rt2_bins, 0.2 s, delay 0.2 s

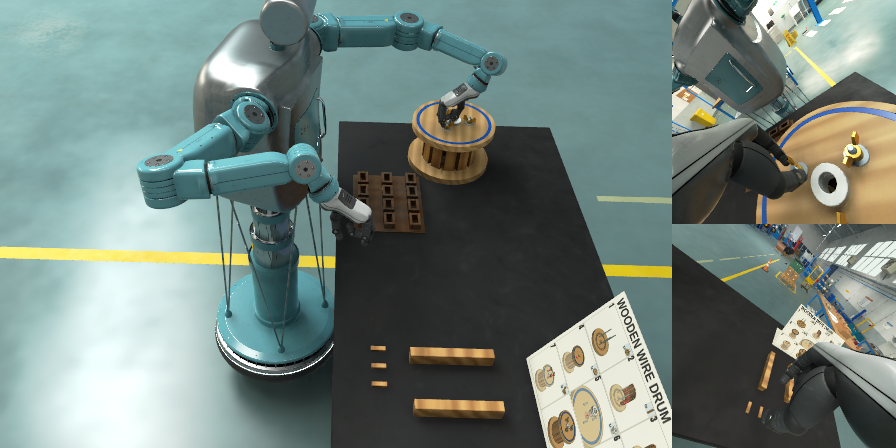R 364 -417 1164, 0 1 -100, 100 -1 0, 26, tips 16 18 124, 15 75 125, 6 43 74. L 488 290 1027, 0 0 -100, 84 54 0, 7, tips 27 -33 124, 15 -65 125, 7 -43 72. Base. Camera 582 -1382 2157, -18 70 -69, 96 28 2

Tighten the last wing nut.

0 128 128 128 128 128 128 188 128 128 128 128 128 128 128 128 128 128 128 127 128 128 106 231 128 128 128 128 128 128 128 128 128 128 128 128
